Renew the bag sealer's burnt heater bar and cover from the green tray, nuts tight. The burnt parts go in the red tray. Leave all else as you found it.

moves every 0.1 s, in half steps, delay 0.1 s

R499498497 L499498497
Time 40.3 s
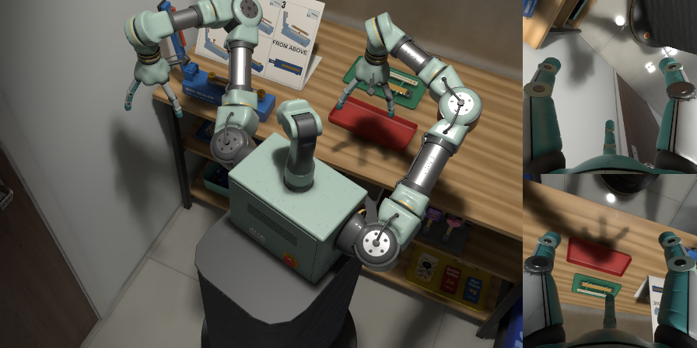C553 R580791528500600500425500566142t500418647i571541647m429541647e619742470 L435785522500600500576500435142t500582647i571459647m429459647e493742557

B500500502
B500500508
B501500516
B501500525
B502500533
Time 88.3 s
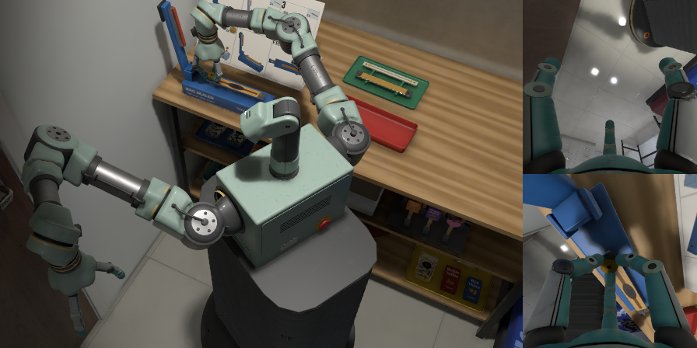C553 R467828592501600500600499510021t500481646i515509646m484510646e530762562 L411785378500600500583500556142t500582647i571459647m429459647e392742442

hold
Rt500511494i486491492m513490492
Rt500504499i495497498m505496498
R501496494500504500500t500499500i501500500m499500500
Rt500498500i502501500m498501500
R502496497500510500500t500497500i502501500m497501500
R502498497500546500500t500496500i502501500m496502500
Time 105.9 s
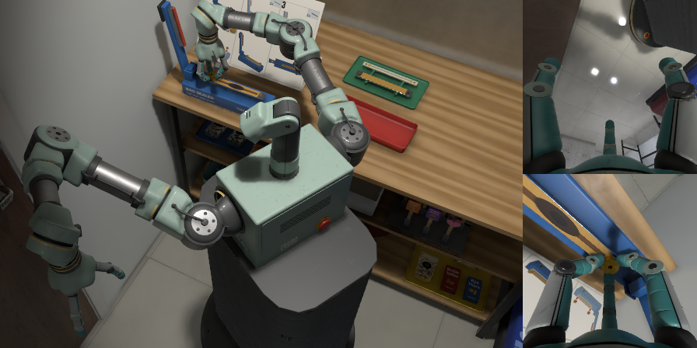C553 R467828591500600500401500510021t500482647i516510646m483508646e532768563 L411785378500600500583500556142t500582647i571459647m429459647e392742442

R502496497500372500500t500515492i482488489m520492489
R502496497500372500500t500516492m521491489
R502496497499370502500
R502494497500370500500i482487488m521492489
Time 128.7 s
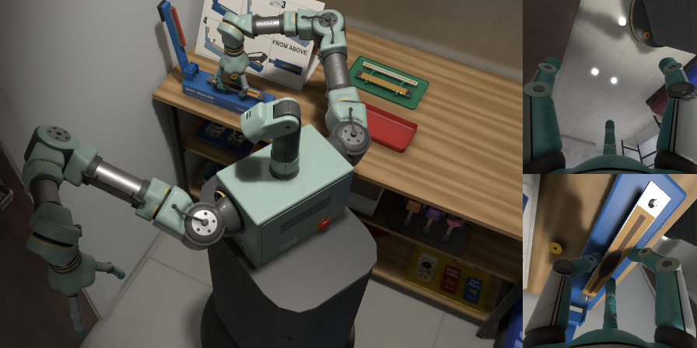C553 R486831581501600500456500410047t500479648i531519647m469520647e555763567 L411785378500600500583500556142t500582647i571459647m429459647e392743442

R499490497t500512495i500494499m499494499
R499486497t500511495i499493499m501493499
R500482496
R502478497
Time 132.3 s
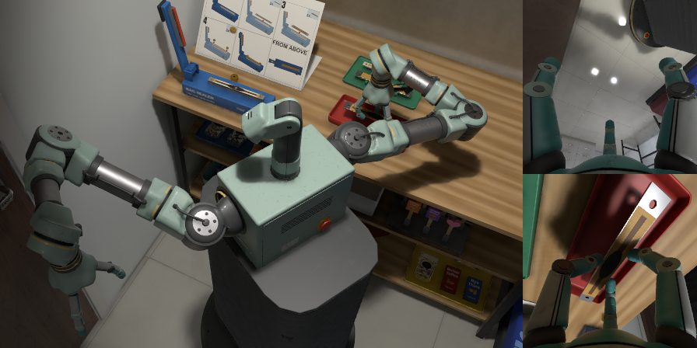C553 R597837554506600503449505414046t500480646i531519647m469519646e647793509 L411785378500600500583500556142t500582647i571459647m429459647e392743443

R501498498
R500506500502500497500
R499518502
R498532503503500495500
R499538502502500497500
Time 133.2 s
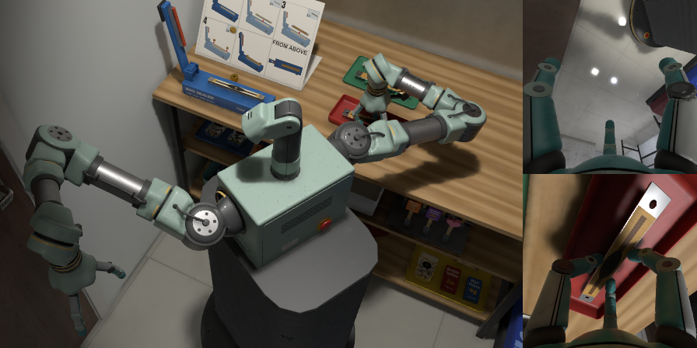C553 R597846555509600504450508414046t500480646i531519647m469519646e646794509 L411785378500600500583500556142t500582647i571459647m429459647e392743443

hold
R501500498
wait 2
Rt500506498i500499500m500497500
Rt500499500i499500500m501500500
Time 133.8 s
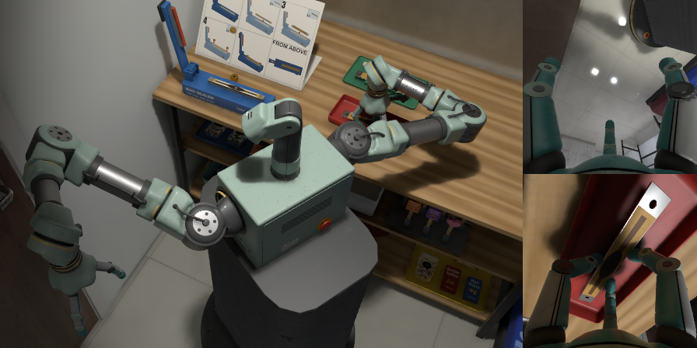C553 R597847555508600504449508414046t500480646i531519647m469519646e646794508 L411785378500600500583500556142t500582647i571459647m429459647e392743443

R499496497t500498500i501500500m499501500
Rt500497500i503500500m497501500
Rt500497500i505501500m496502500
R499494497t500490500i506503500m494503500
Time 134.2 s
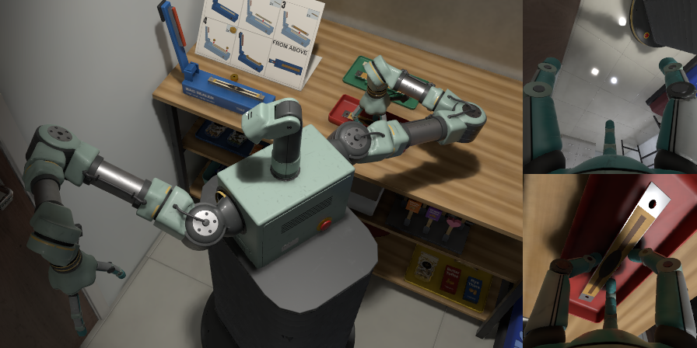C553 R597847555508600504449508414049t500478647i532520647m468521647e646794508 L411785378500600500583500556142t500582647i571459647m429459647e392743443

R499488497t500486500i503501500m496501500e497502505
R499478497i500499500m500499500e496500507
R499464497i497497500m503497500e499496506
R499454497i496497500m505497500e495488511
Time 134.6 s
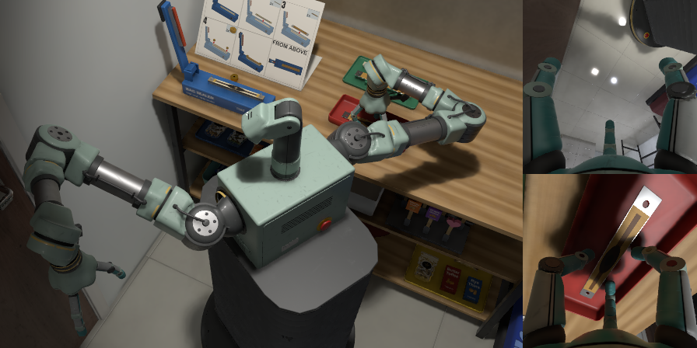C553 R597845555509600504449508414064t500465647i536522647m463522647e646794509 L411785378500600500583500556142t500582647i571459647m429459647e392743443

R499446497
R498444499m502498500
R491450499i499499500
R477456500
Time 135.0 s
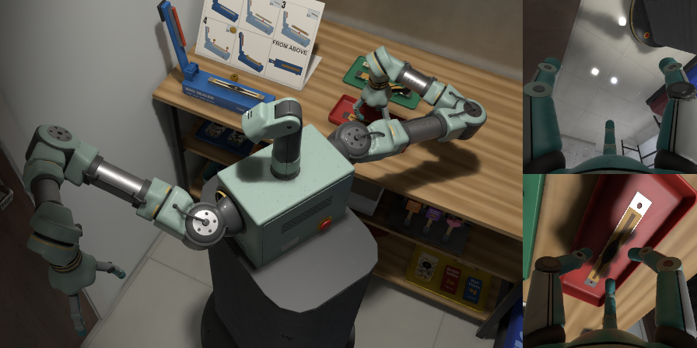C553 R596836555508600504449508414059t500463647i533519647m468519647e646791511 L411785378500600500583500556142t500582647i571459647m429459647e392743443

R450462502498498499500
R424464505497498501500
R398468510499498502500
R382470512498498503500
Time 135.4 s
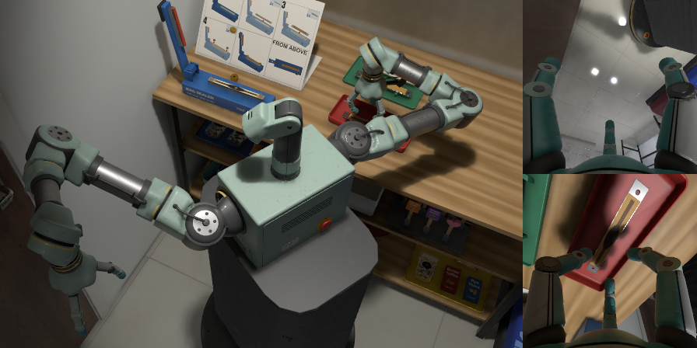C553 R589830555509600504450508414058t500463647i532519647m468518647e643787519 L411785378500600500583500556142t500582647i571459647m429459647e392743443

R373472515
R372474520498498503500
R374478525500498504500
R375482531499498506500
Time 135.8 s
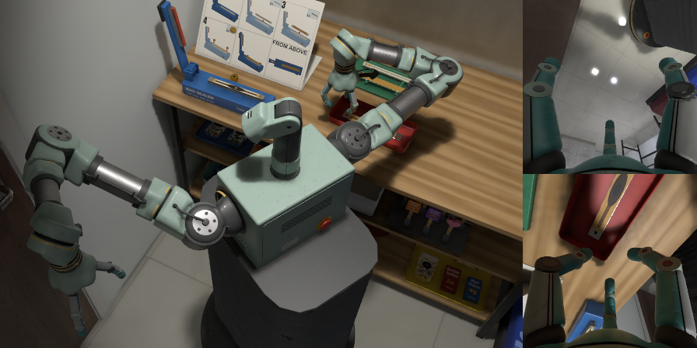C553 R567825558508600503451506413058t500463647i532519647m468518647e630776538 L411785378500600500583500556142t500582647i571459647m429459647e392743443

R375484535
R374484540500498504500
R376486541500496504500
R376488541
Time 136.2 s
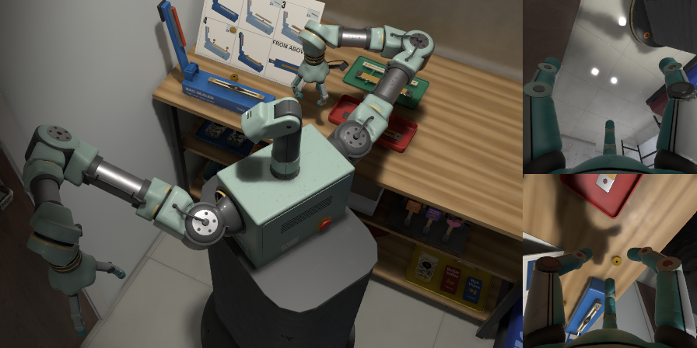C553 R545822564506600502452505413058t500463647i532519647m468518647e611768554 L411785378500600500583500556142t500582647i571459647m429459647e392743442

R377490539500498504500
R375492538500498504500
R376494536500498504500
R375498535500498504500
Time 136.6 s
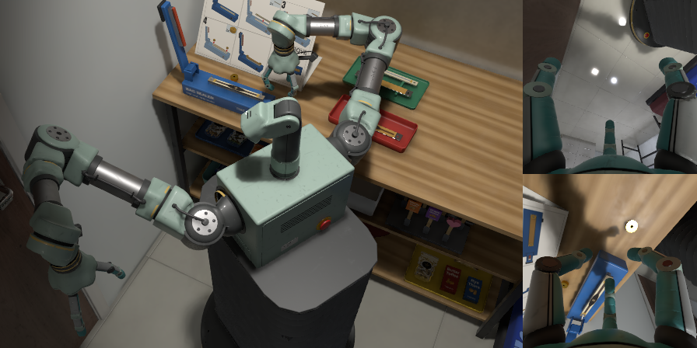C553 R522821572504600501453503412058t500463647i532519647m468518647e590765563 L411785378500600500583500556142t500582647i571459647m429459647e392743442

R376500534500498504500
R378504533500498504500
R393508528
R415512523501498503500
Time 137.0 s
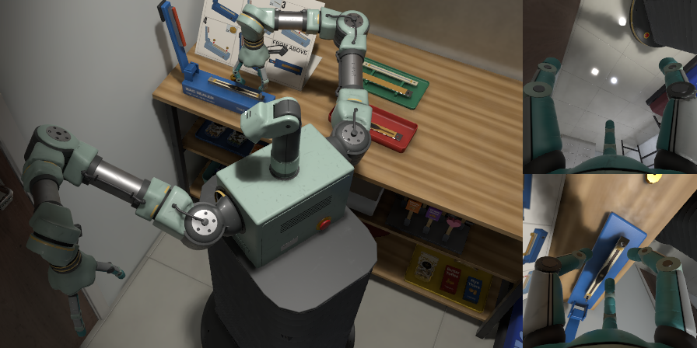C553 R496822579502600500454501411058t500463647i532519647m468518647e563764568 L411785378500600500583500556142t500582647i571459647m429459647e392743442

R447514514
R472514506
R492508502
R500502500501500503500
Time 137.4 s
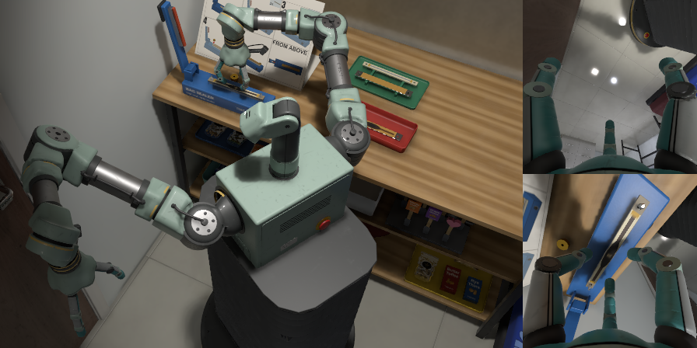C553 R487824581501600500455501411058t500463647i532519647m468518647e556766568 L411785378500600500583500556142t500582647i571459647m429459647e392742442

hold
hold
R503512499
R504524498500498500500
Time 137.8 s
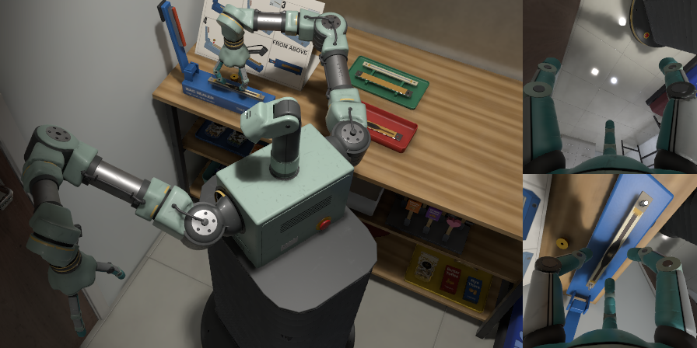C553 R486825581500600500455500411058t500463647i532519647m468518647e556766568 L411785378500600500583500556142t500582647i571459647m429459647e392742442

R504536498
R502534497
R501528498
R503518499
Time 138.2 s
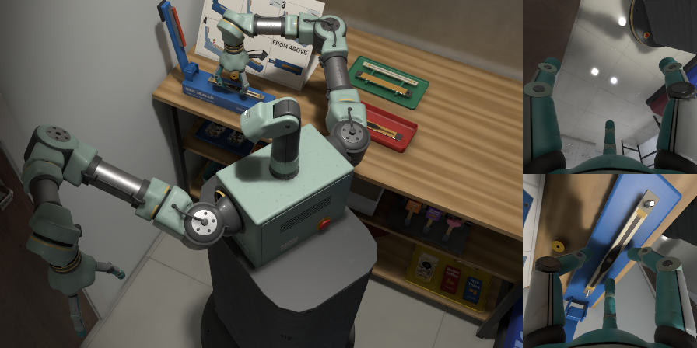C553 R486830581501600500456500410058t500463647i532519647m468518647e556769568 L411785378500600500583500556142t500582647i571459647m429459647e392743442

R503508499501500503500
R503502499
hold
R503498499500500500500
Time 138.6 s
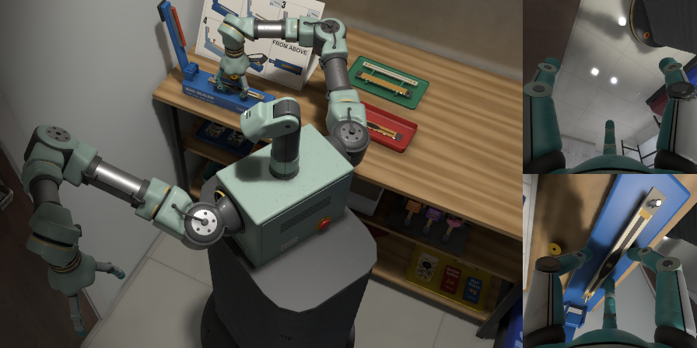C553 R486833581500600500456500410058t500463647i532519647m468518647e556771568 L411785378500600500583500556142t500582647i571459647m429459647e392742442

hold
Rt500507500i496497500m504498500
Rt500504501
Rt500504501i496497500m504498500
Rt500504501i495498500m504498500
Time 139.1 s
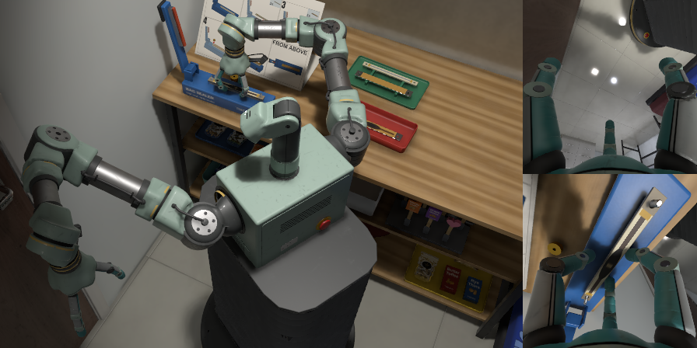C553 R486833581500600500456500410051t500467647i529516647m471517647e556771568 L411785378500600500583500556142t500582647i571459647m429459647e392742442

Rt500504501i496498500m504498500
Rt500504501
Rt500505501m502499500
Rt500506500
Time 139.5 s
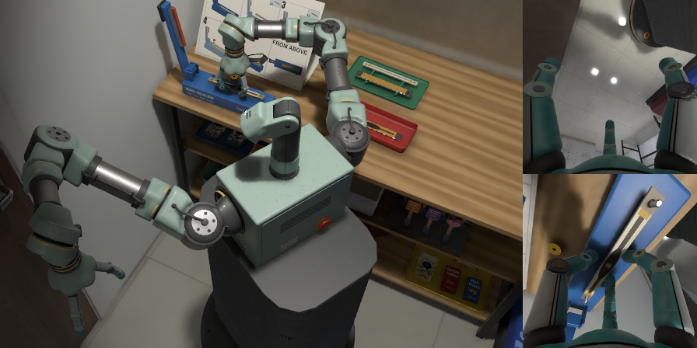C553 R486833581500600500456500410042t500472649i525514647m475515647e556771568 L411785378500600500583500556142t500582647i571459647m429459647e392742442

Rt500507499
Rt500508499
Rt500508499
Rt500507499
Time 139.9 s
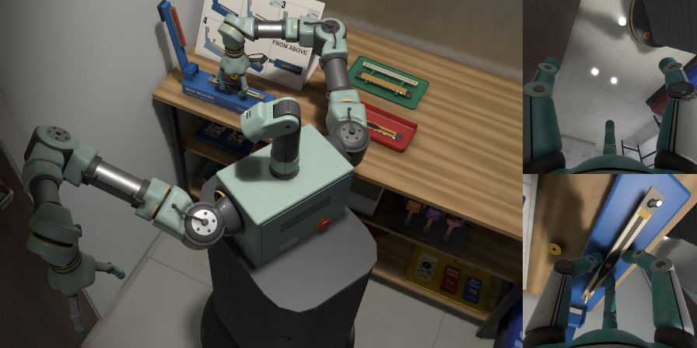C553 R486833581500600500456500410035t500481648i525514647m475515647e556771568 L411785378500600500583500556142t500582647i571459647m429459647e392742442

Rt500507498
Rt500509497m500499500
Rt500510495m500498500
R501494498t500512494i500497499m501497500
R501490498i500496499m501495500
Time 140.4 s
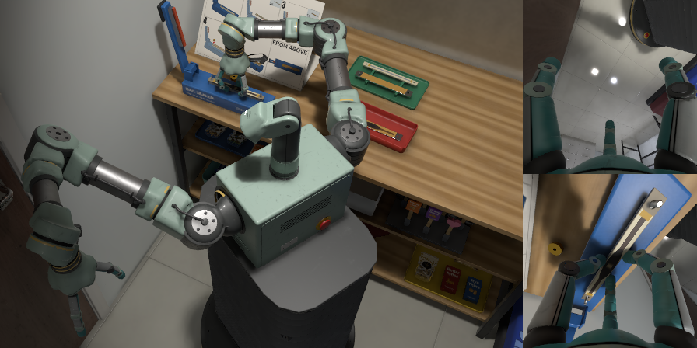C553 R487833581500600500456500410033t500486647i525516647m475516647e556771568 L411785378500600500583500556142t500582647i571459647m429459647e392742442

R500486496t500511494i499494499m501493499
R500482496i499493499
R500478496
R501472498
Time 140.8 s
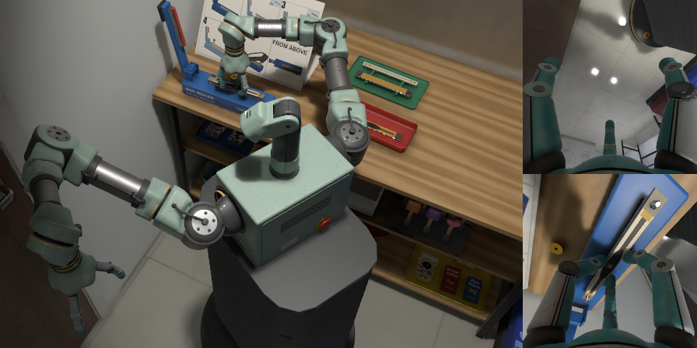C553 R487832581500600500456500410032t500486647i525515647m475515647e556770568 L411785378500600500583500556142t500582647i571459647m429459647e392742442

R501464498
R502458497
R511458493
R527462491
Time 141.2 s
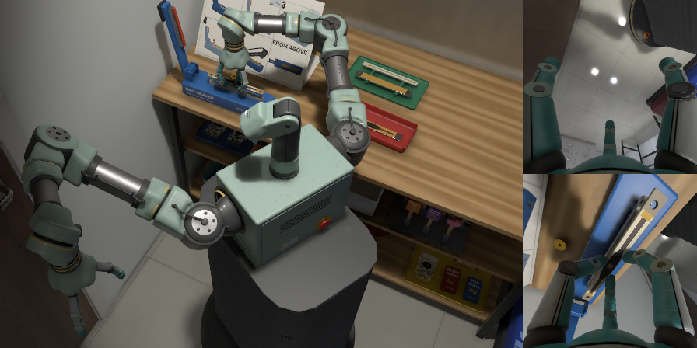C553 R486826581500600500456500410032t500486646i525515647m475515647e556767568 L411785378500600500583500556142t500582647i571459647m429459647e392742442

R555468480500502500500
R579472471
R604480461500504500500
R618486458
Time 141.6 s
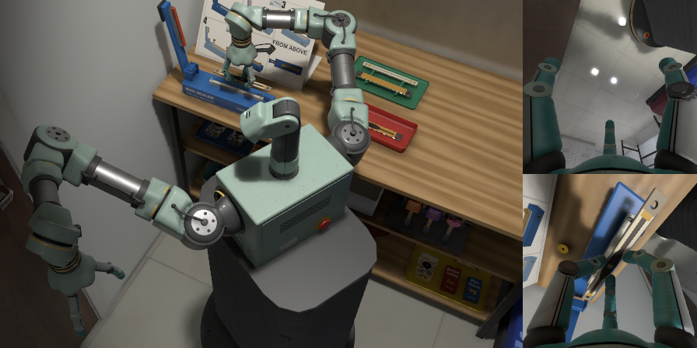C553 R494820578500600501455500410032t500486646i525515647m475515647e564764567 L411785378500600500583500556142t500582647i571459647m429459647e392743442

R628494457
R629498460498502499500
R630504461498504499500
R630508465
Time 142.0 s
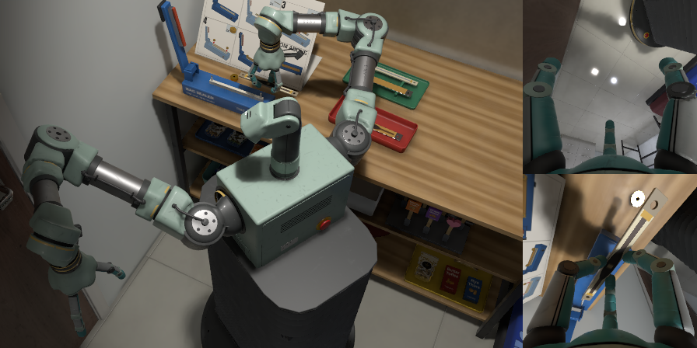C553 R516819571499600501454500411032t500486646i525515647m475515647e586765564 L411785378500600500583500556142t500582647i571459647m429459647e392743442

R630514468
R631518471500502500500
R630520472500504500500
R629520474
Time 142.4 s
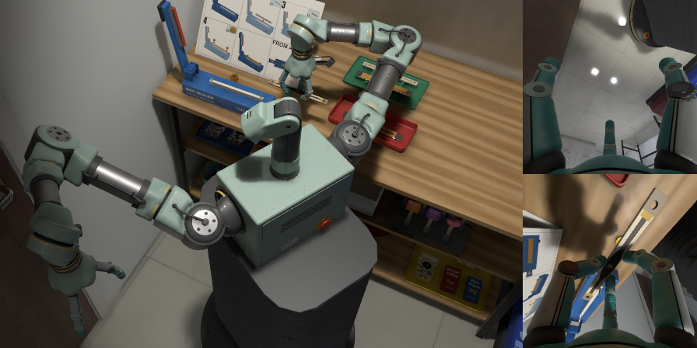C553 R539821565499600501452500412032t500486646i525515647m475515647e609769555 L411785378500600500583500556142t500582647i571459647m429459647e392743442

R629520474498504499500
R629520474
R630522472
R630522472501502498500
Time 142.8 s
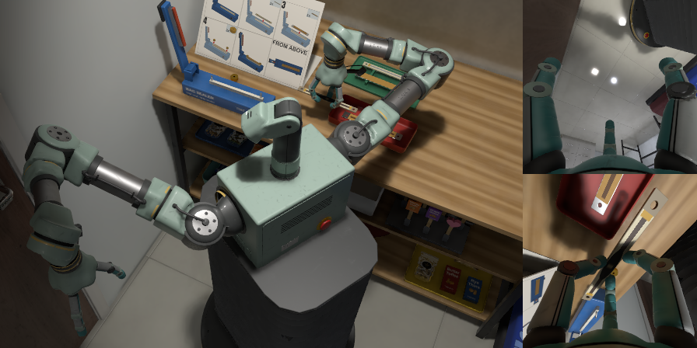C553 R562826561499600500450500413032t500486646i525515647m475515647e629777539 L411785378500600500583500556142t500582647i571459647m429459647e392743442

R629522474501504498500e573556385
R625524474e560548389
R606526476e544538403
R586528483499502497500
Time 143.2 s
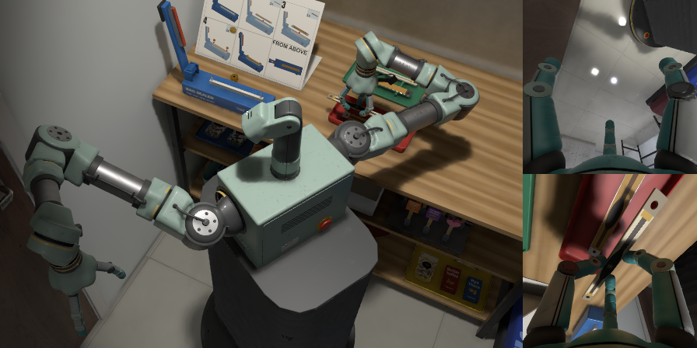C553 R585830557499600501449500414032t500486646i525515647m475515647e643786519 L411785378500600500583500556142t500582647i571459647m429459647e392743442

R554524489
R530520493
R512510496
hold
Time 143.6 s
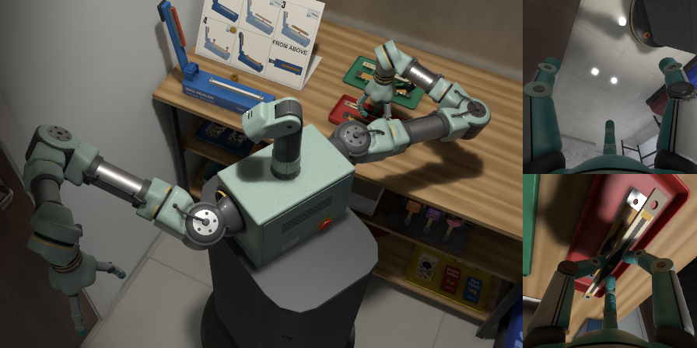C553 R597835554500600500448500414032t500486646i525515647m475515647e647790507 L411785378500600500583500556142t500582647i571459647m429459647e392743443

hold
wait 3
R498498499
hold
hold
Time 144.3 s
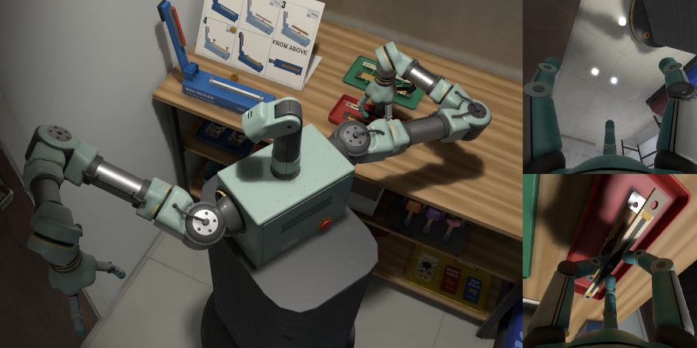C553 R597836554500600500448500415032t500486646i525515647m475515647e648790507 L411785378500600500583500556142t500582647i571459647m429459647e392743443

R499496497
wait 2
R498508499
R496520502
R495532504
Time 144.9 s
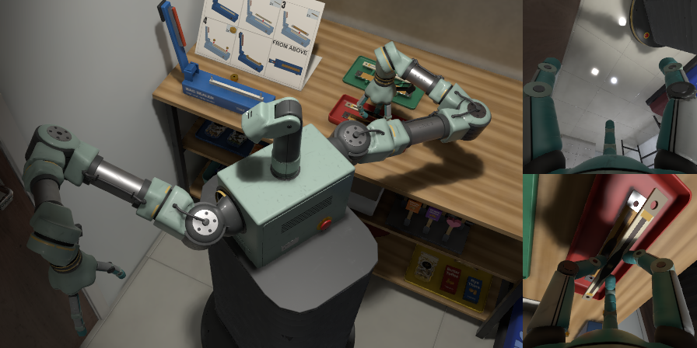C553 R597837554500600500448500414032t500486646i525515647m475515647e648790507 L411785378500600500583500556142t500582647i571459647m429459647e392743443

R496538502501500503500
R497538501
R499534497
R501524498
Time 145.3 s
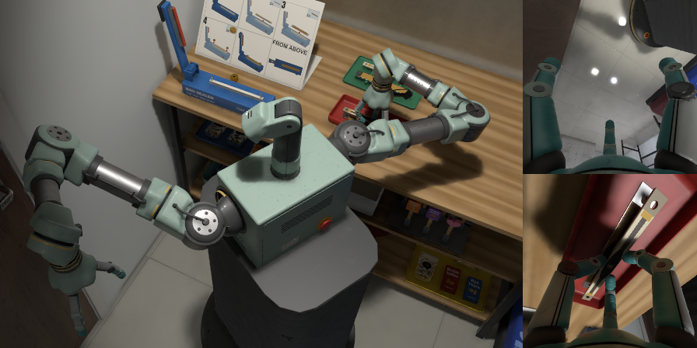C553 R596844555499600500448500414032t500486646i525515647m475515647e647791507 L411785378500600500583500556142t500582647i571459647m429459647e392743443

R501514498e501508498
R500506500e499508502
hold
hold
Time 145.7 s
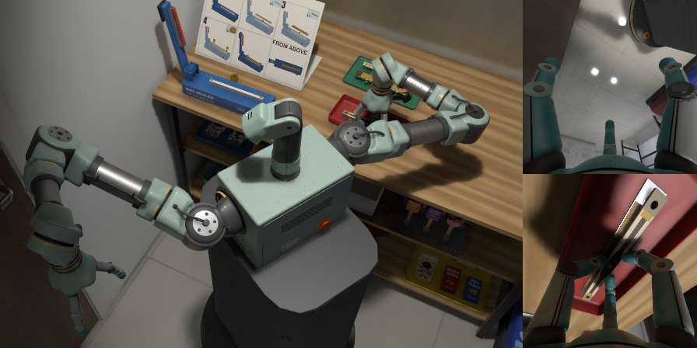C553 R596847555499600500448500415032t500486646i525515647m475515647e648792506 L411785378500600500583500556142t500582647i571459647m429459647e392743443

Ri500499500m500498499
Rm500497499
Rt500508496
R501496498t500501500i500497500m500498500
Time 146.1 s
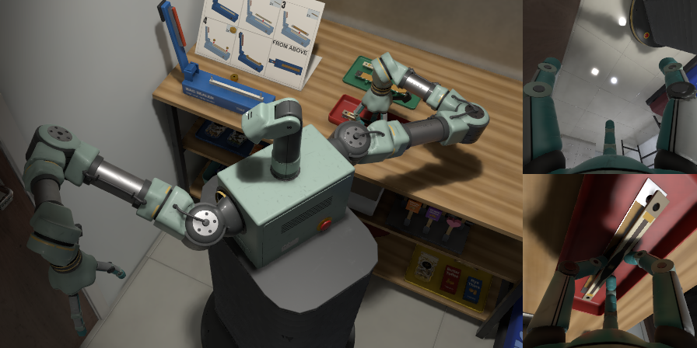C553 R596847555499600500448500414033t500488645i525518647m475517647e647792506 L411785378500600500583500556142t500582647i571459647m429459647e392743443

R501494498t500497501i501498500m500499500
Rt500496500i502498499m498500500
Rt500496500i504500500m497500500
R499498497t500496500i505501500m496501500
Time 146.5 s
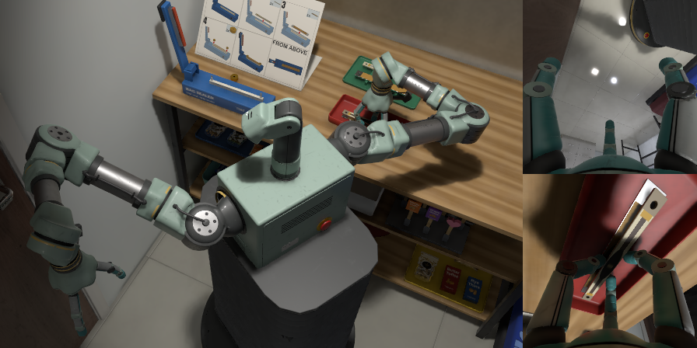C553 R596846555499600500448500414036t500484646i526517647m474517647e647792506 L411785378500600500583500556142t500582647i571459647m429459647e392743443

R499496494t500484500i508504500m493503500
R499490494i505502500m496502500
R500478496t500489500i501500500m499500500
R501464498i497498500m503498500
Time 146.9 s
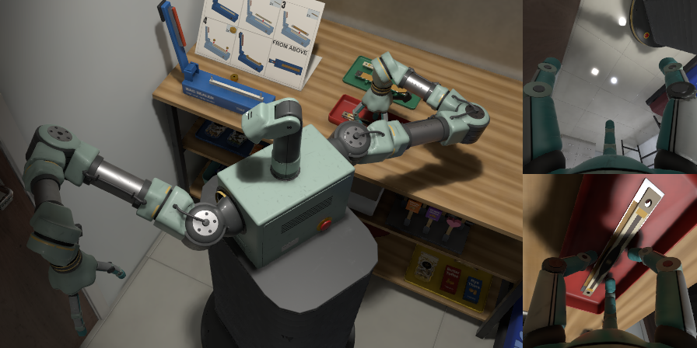C553 R596845555499600501448500414054t500469646i532519647m468519647e648792506 L411785378500600500583500556142t500582647i571459647m429459647e392743443

R501452498i496498500
R498446499i497498500
R500446500
R502452508
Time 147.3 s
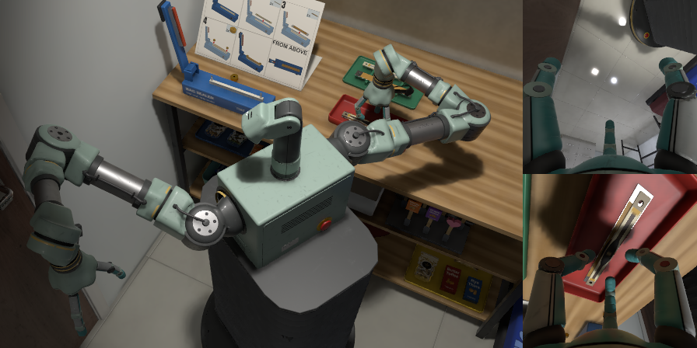C553 R596837555499600501448500414050t500467647i529517647m471517647e648790507 L411785378500600500583500556142t500582647i571459647m429459647e392743443

R509462520
R518476547e488492530
R527488571
R535498592
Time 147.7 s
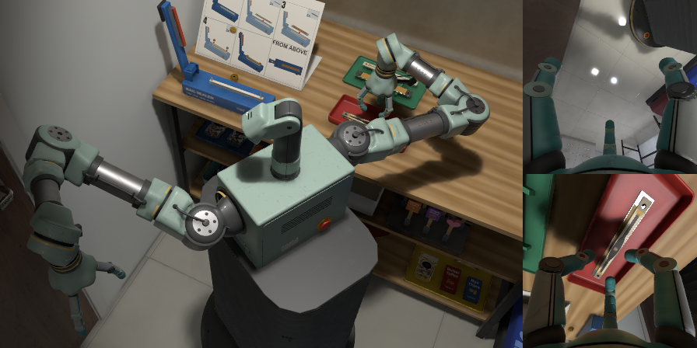C553 R598832560499600500448500414050t500467647i528517647m472517647e647788510 L411785378500600500583500556142t500582647i571459647m429459647e392743443

R539504604
R543506609501502498500
R546504611
R548502609
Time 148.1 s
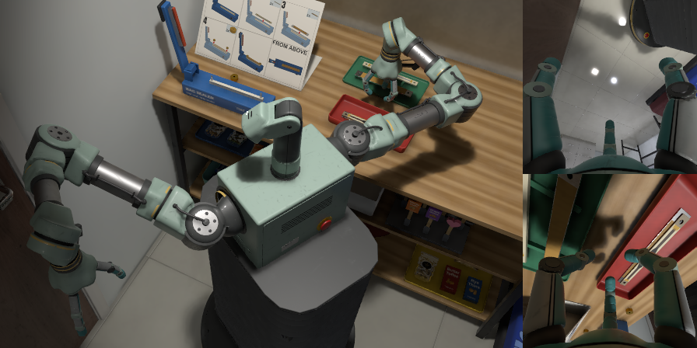C553 R605833579499600500448499415050t500467647i528517647m472517647e643785519 L411785378500600500583500556142t500582647i571459647m429459647e392743443

R550500609
R554500606
R556502603
R551508588
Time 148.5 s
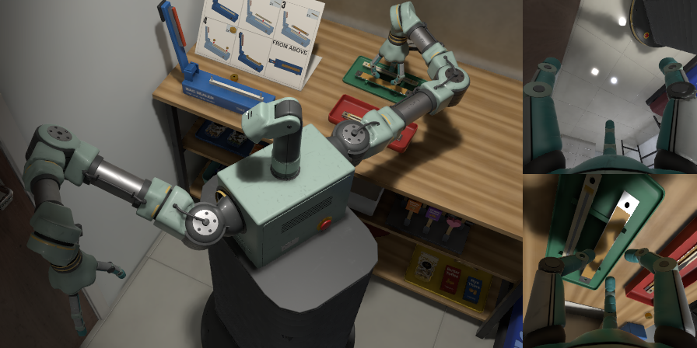C553 R615833601499600499447499415050t500467647i528516647m472517647e634780533 L411785378500600500583500556142t500582647i571459647m429459647e392743442

R541516567
R525520539
R512518519
R504510505501500498500
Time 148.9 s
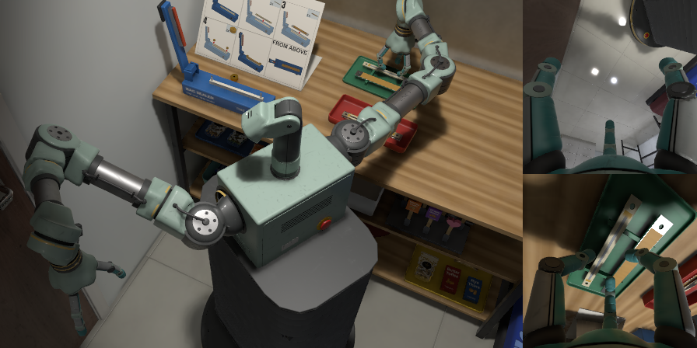C553 R621837610499600500447499415050t500467647i528516647m472517647e629779540 L411785378500600500583500556142t500582647i571459647m429459647e392743442

hold
hold
hold
R497502501501498498500
R492510505
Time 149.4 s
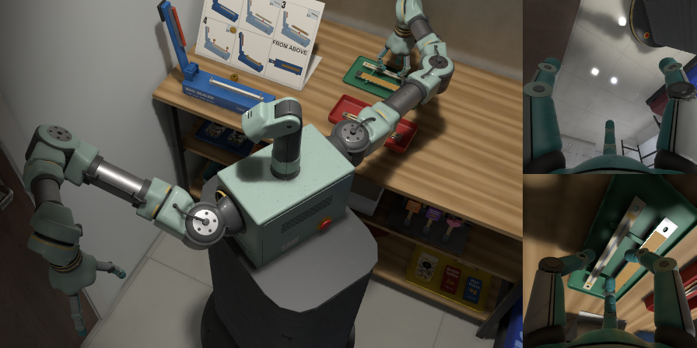C553 R621838611500600500447500415050t500467647i528516647m472517647e628779540 L411785378500600500583500556142t500582647i571459647m429459647e392743442

R490520505501496498500
R492528505
R494528501
R498526499
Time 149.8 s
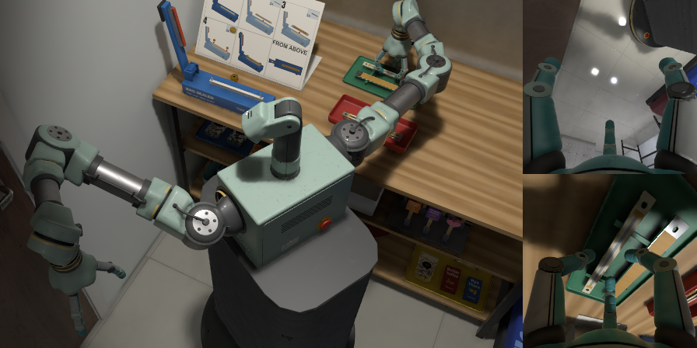C553 R620842612501600500449500414050t500467647i528516647m472517647e627780541 L411785378500600500583500556142t500582647i571459647m429459647e392743442

R499516497
R499510497
hold
hold
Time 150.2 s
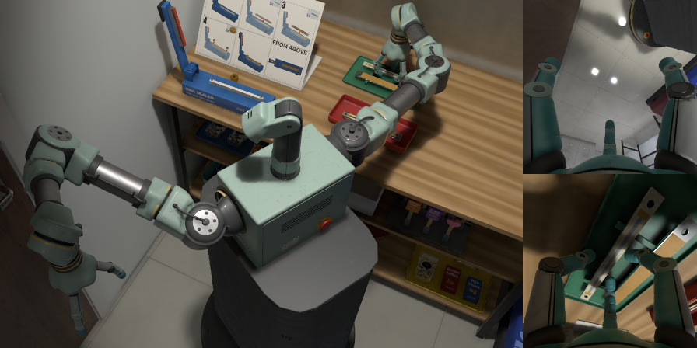C553 R619846612500600500449500414050t500467647i528516647m472517647e627781542 L411785378500600500583500556142t500582647i571459647m429459647e392743442

hold
Rt500505501i501500500m499500500
Rt500504502
hold
Rt500504502
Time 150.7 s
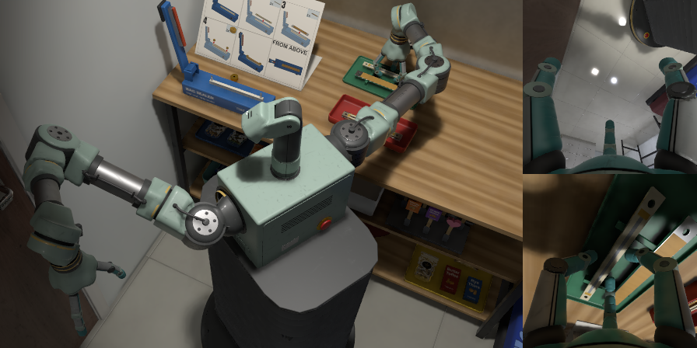C553 R619846612500600500449500414048t500471648i529516647m471517647e627781542 L411785378500600500583500556142t500582647i571459647m429459647e392743442

Rt500504501
Rt500504501
Rt500506500
Rt500506500
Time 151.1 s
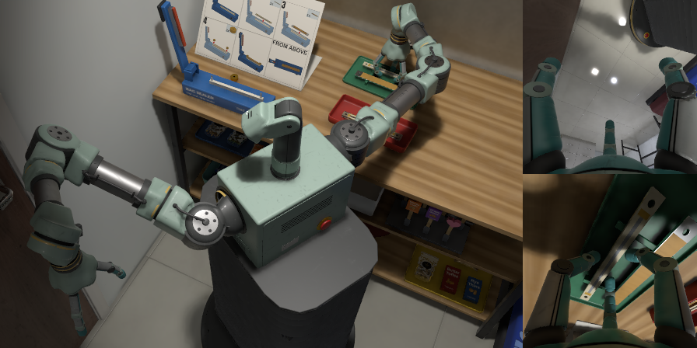C553 R619846612500600500449500414045t500475649i529517647m471517647e627781542 L411785378500600500583500556142t500582647i571459647m429459647e392743442

Rt500507499
Rt500508498
Rt500508498
Rt500507498
